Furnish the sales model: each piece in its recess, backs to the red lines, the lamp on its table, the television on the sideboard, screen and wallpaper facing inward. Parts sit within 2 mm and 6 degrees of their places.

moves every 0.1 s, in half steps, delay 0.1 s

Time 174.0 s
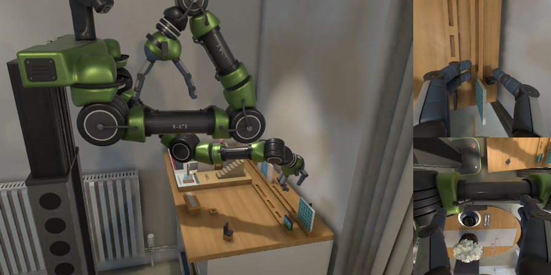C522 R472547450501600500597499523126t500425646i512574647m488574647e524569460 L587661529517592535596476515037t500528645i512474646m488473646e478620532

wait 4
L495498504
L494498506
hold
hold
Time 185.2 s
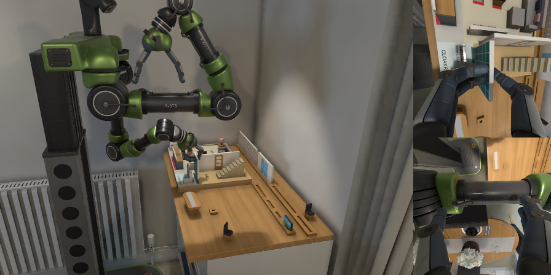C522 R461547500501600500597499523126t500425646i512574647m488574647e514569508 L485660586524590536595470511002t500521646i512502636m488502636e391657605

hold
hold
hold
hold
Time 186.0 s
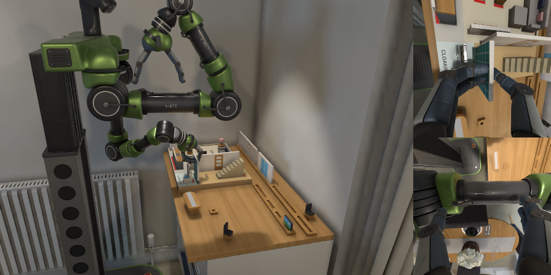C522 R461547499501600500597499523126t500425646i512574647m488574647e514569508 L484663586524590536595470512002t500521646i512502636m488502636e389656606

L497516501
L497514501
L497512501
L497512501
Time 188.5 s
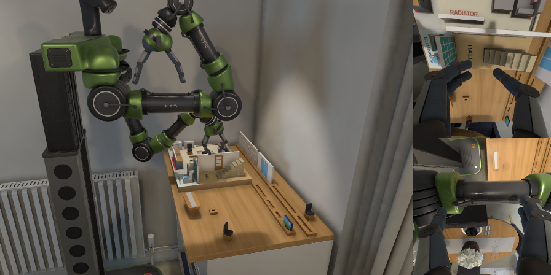C522 R461547499501600500597499523126t500425646i512574647m488574647e514569508 L515651593501600504598498519038t500529646i512473646m488474647e431650597

L647498531493498503500
L646500529501498496500
L646506529505496489500
L644518528508498481500
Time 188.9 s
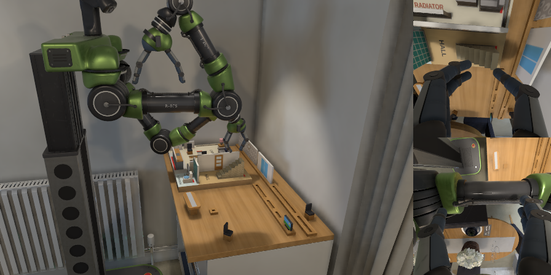C522 R461547499501600500597499523126t500425646i512574647m488574647e514569508 L541651598501600501598499521038t500529646i512473646m488473647e449640599

L642532528508498477500
L627546525506498473500
L608554521504498472500
L578548515503500473500
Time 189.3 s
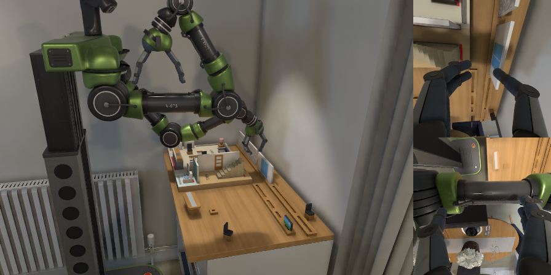C522 R461547499501600500597499523126t500425646i512574647m488574647e514569508 L564657603513599505597486522038t500529646i512473646m488473647e458634600

L552536508504500476500
L525520502
L507510500501500491500
hold
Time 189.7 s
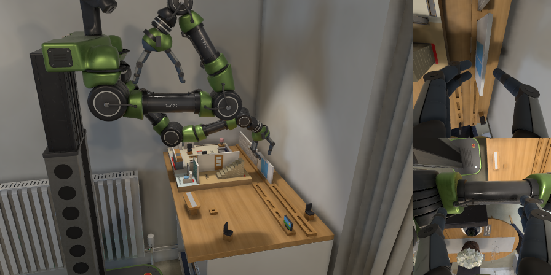C522 R461547499501600500597499523126t500425646i512574647m488574647e514569508 L571662605523597506595476522038t500529646i512473646m488473647e458634600

hold
hold
hold
L498500499
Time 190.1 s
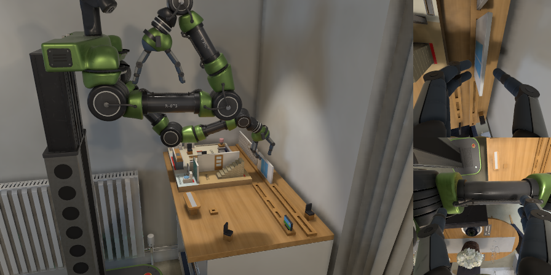C522 R461547499501600500597499523126t500425646i512574647m488574647e514569508 L571662605524597506595476522038t500529646i512473646m488473647e457634600

L497500498
hold
hold
hold
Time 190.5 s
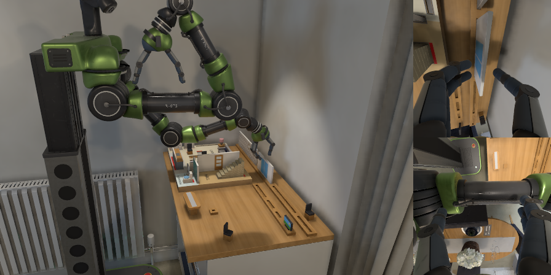C522 R461547499501600500597500523126t500425646i512574647m488574647e514569508 L571662604524597506595476522038t500529646i512473646m488473647e457634600

hold
L500510500
L500522500499500497500
L500534500
L500538500
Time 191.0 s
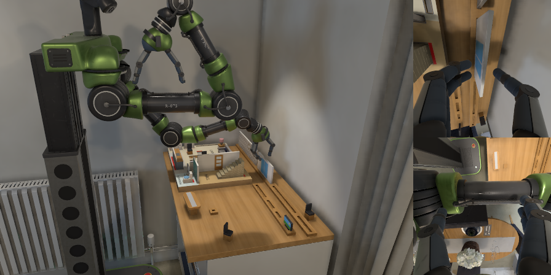C522 R461547499501600500597499523126t500425646i512574647m488574647e514569508 L572664604524597506594475522038t500529646i512473646m488473647e457635600

L499536502
L497528501
L497520501
L497512501
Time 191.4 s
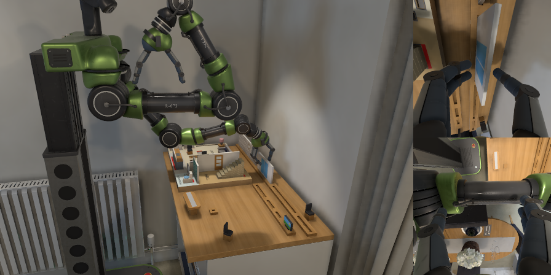C522 R461547499501600500597499523126t500425646i512574647m488574647e514569508 L572670604525597505594475522038t500529646i512473646m488473647e456635600

hold
hold
hold
Lt500492500i500505500m500506500
Li500509498m500509498
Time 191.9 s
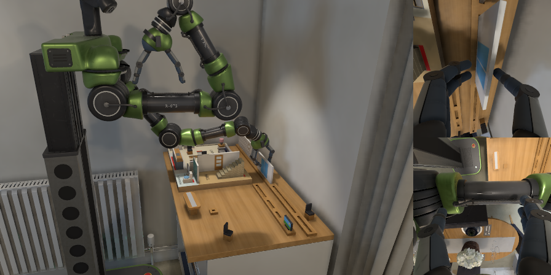C522 R461547499501600500597499523126t500425646i512574647m488574647e514569508 L572672604525597505594475522036t500527646i512474646m488474647e455635600

Lt500493500i500509497m500509497
Lt500494500i500509497m500509497
Li500509497m500509497
Li500509497m500509497
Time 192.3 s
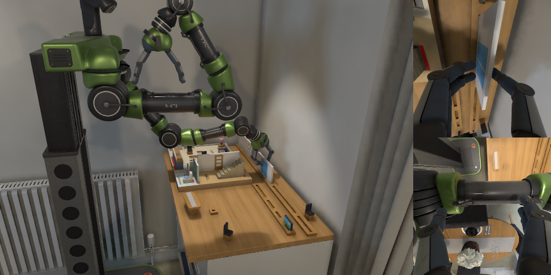C522 R461547499501600500597499523126t500425646i512574647m488574647e514569508 L572672604525597505594475522019t500519646i512483644m488484644e455635600

Li500509497m500509497
Li500509496m500509496
Li500508496m500508496
Li500508496m500508496
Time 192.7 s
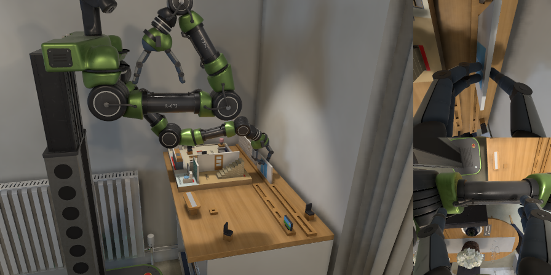C522 R461547499501600500597499523126t500425646i512574647m488574647e514569508 L572672604525597505594475522006t500518646i512494640m488494640e455635600

Li500508496m500508495
Lt500498499i500508495m500508495
Lt500496498i500508495m500508495
L497496501t500493498i500508495m500508495
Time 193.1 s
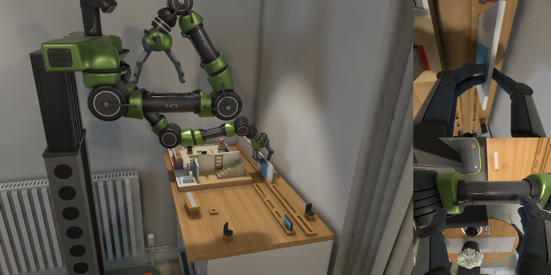C522 R461547499501600500597500523126t500425646i512574647m488574647e514569508 L572672604525597505594475522003t500520646i512501636m488501636e455635600

L497488501t500490497
L496474502500498500500t500487496i500507496m500507495
L493450507500494500500
L484430518500490500500
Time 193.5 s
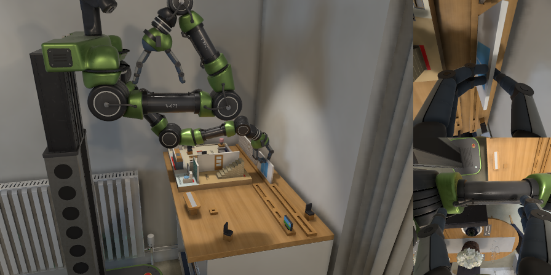C522 R461547499501600500597500523126t500425646i512574647m488574647e514569508 L571668605525597506594475523002t500521646i512502636m488502636e456635600

L470414535500480500500
L454408556500470500500
L436406580501458498500t500496499i500506498m500506498
L422408597501448498500t500493498
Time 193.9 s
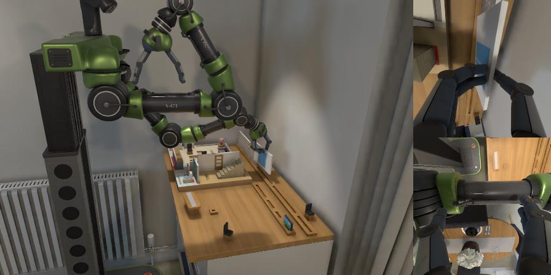C522 R461547499500600500597500523126t500425646i512574647m488574647e514569508 L567656611524597509591474534002t500521646i512502636m488502636e455636602

L413424608501442498500t500490497
L409444613501438498500t500487496i500507496m500507496
L408468615503436499500i500508495m500508495
L409484617503436499500
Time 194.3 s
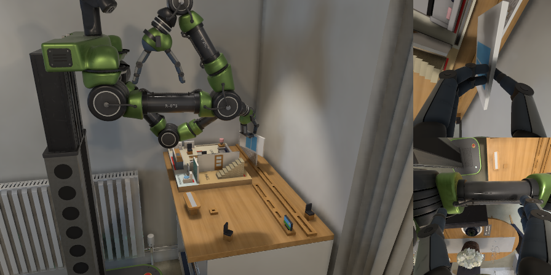C522 R461547499501600500597500523126t500425646i512574647m488574647e514569508 L553643629522596517574473561002t500521647i512503636m488503636e452638605

L410494616503436499500
L410500616502438501500
L410500616502436501500
L407500616503436502500
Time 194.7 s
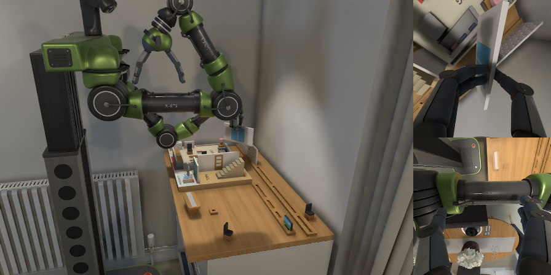C522 R461547499500600500597500523126t500425646i512574647m488574647e514569508 L538642649514596524547472584002t500521647i512503636m488503636e449640611

L407500616504436501500
L410500616504438501500
L411504614503438499500
L416512610502440501500
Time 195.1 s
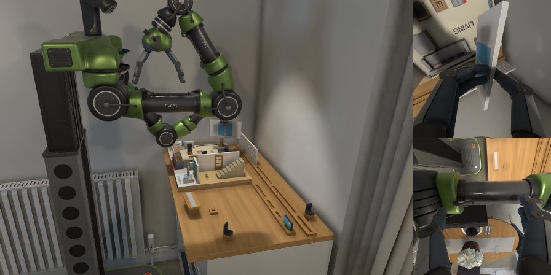C522 R461547499501600500597500523126t500425646i512574647m488574647e514569508 L522643669505596529513471595002t500521647i512503636m488503636e447640617

L424528598503446502500
L437544581503456502500
L454560556503470502500
L470570535502480501500
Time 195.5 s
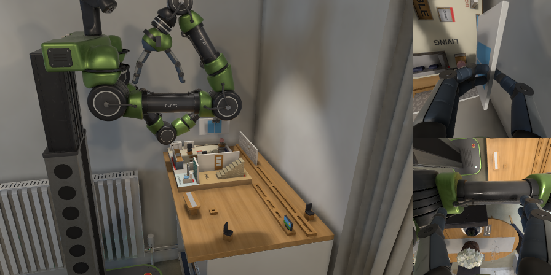C522 R461547499501600500597499523126t500425646i512574647m488574647e514569508 L510648685495595530484470594002t500521647i512503636m488503636e444641623

L482568517
L491560506
L497546501
L499530497
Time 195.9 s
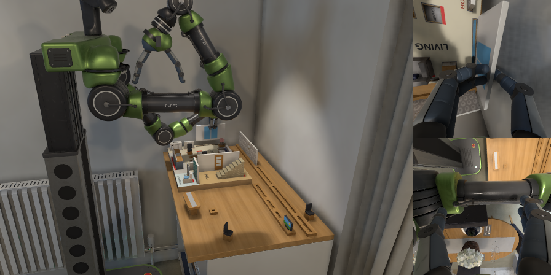C522 R461547499501600500597499523126t500425646i512574647m488574647e514569508 L507659688492595530478469593002t500521647i512503636m488503636e441643622

hold
hold
hold
L498498499
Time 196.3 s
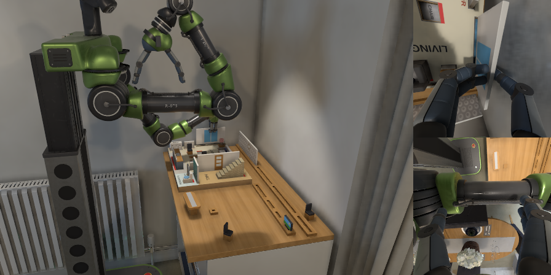C522 R461547499501600500597499523126t500425646i512574647m488574647e514569508 L507663688493595530478469593002t500521647i512503636m488503636e440643622

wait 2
L500502500
L501506498498500499500
L501510498
L499512497
L498512499
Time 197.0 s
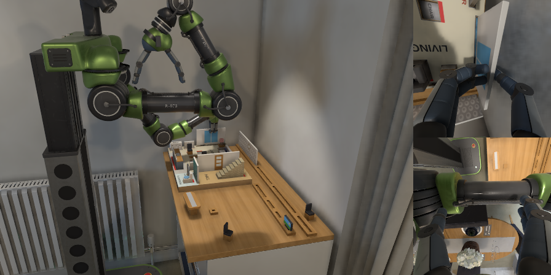C522 R461547499501600500597500523126t500425646i512574647m488574647e514569508 L508664688493595529478470593002t500521647i512503636m488503636e440643622

L498512499
L498512499
L498510499
L498506499
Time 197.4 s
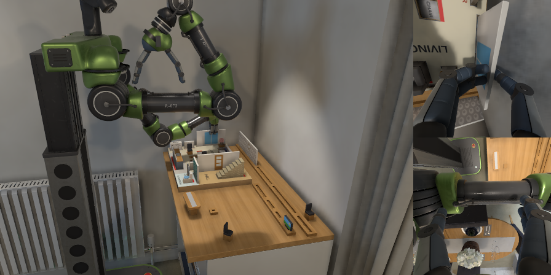C522 R461547499501600500597499523126t500425646i512574647m488574647e514569508 L508667688493595529478470593002t500521647i512503636m488503636e440644622

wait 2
L498498499t500493498i500504498m500503498
L498496499t500499500i500501500m500501500
L498492499t500502500i500499500m500499500
L498488499t500503500i500497501m500497501
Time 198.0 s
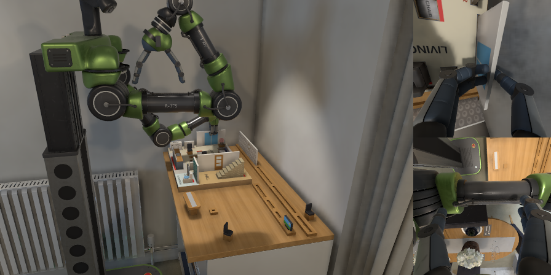C522 R461547499501600500597499523126t500425646i512574647m488574647e514569508 L508667688493595529478470593003t500523647i512503636m488503636e440644622

L498484499t500504499i500496500m500496500
L498480499t500507499i500487504m500486504
L498470499t500504499i500481507m500481507
L497460501t500501499i500480508m500480508
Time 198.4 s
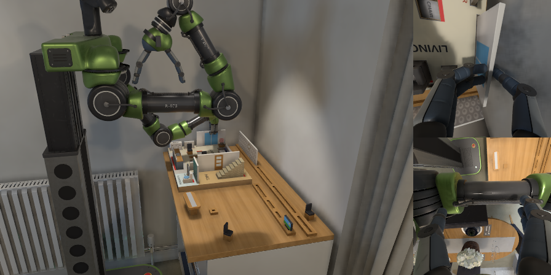C522 R461547499501600500597500523126t500425646i512574647m488574647e514569508 L508664688493595529478470593016t500528646i512495638m488495639e440643622

L496460499i500485506m500485506
L496466499i500490503m500491503
L498478499t500499500i500494502m500495502
Lm500497501
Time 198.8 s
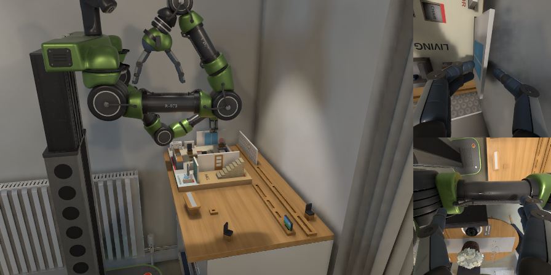C522 R461547499501600500597499523126t500425646i512574647m488574647e514569508 L508658688493595529478470593034t500528645i512477646m488477646e442642623

hold
hold
Lm500499500
R497490498e500496500 L497490498e502490501
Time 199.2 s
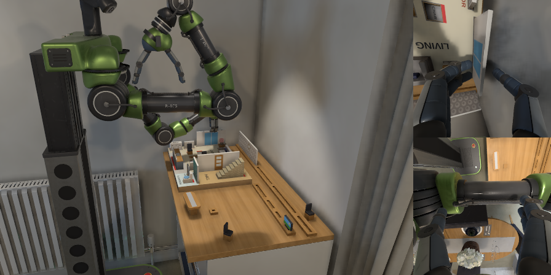C522 R461547499501600500597500523126t500425646i512574647m488574647e514569508 L508657688493595529478470593035t500527645i512475647m488475647e442642623

R497476498e500482500 L497476498e502476501
R497458498e500462500 L498456499e502458501
R496444499e499448502 L498440499e503446502
R496434499e501440503 L498432499e505440503
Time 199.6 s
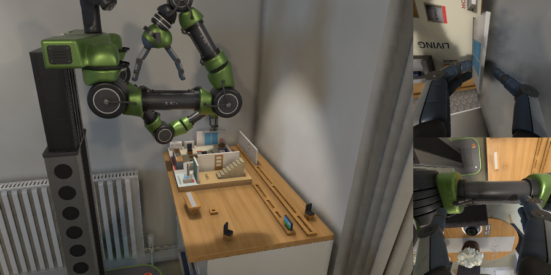C522 R461542499501600500597499523126t500425646i512574647m488574647e514563508 L508653688493595529478470593036t500527645i512475647m488474647e442637623

R498434499e501440503 L497434501e505442503
R498442499e500448500 L497442501e503446502
R498450499e500456500 L498450499e502448501
R497452498e500456500 L498450499e502448501
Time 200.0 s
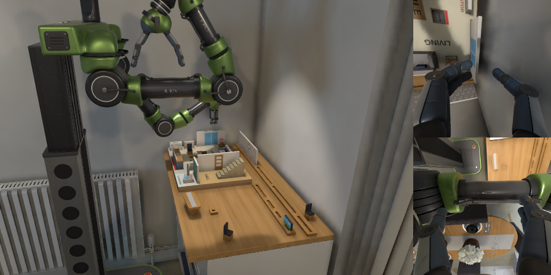C522 R461532499500600500597500523126t500425646i512574647m488574647e514552508 L508642688493595529478470593036t500527645i512475647m488474647e443627623

R497450498e499454502 L498448499e502448501
R497452498e499456502 L498450499e500448500
R496462499e499468502 L497462498e498452499
Le498468499
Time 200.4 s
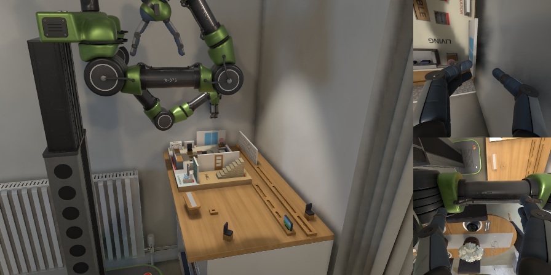C522 R461523499501600500597500523126t500425646i512574647m488574647e514544508 L508634688493595529478470593036t500527645i512475647m488474647e442619623

L498492499
R498498499
hold
hold
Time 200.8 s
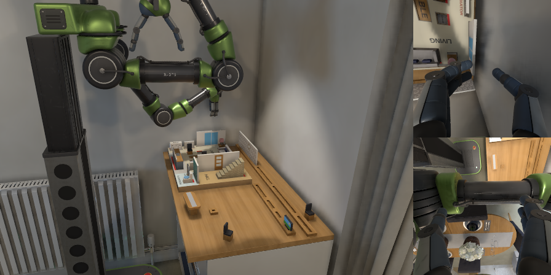C522 R461522499501600500597500523126t500425646i512574647m488574647e514544508 L508632688493595529478470593036t500527645i512475647m488474647e442617623

hold
L496496499
R497490498e500494500 L496488499e502488501
R497474498e500480500 L497472498e502472501
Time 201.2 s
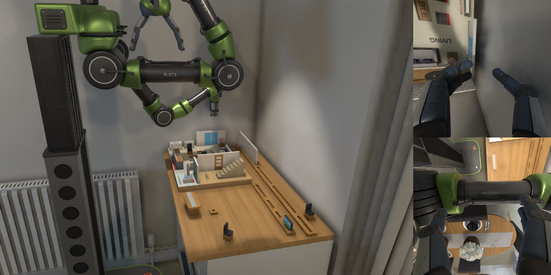C522 R461522499501600500597499523126t500425646i512574647m488574647e514543508 L508632688493595529478470593036t500527645i512475647m488474647e442617623

R498454499e500460500 L498454499e502456501
R497440498e500444500 L498438499e506446502
R497438498e499442502 L498436499e506444502
R496440499e499446502 L498438499e505444503
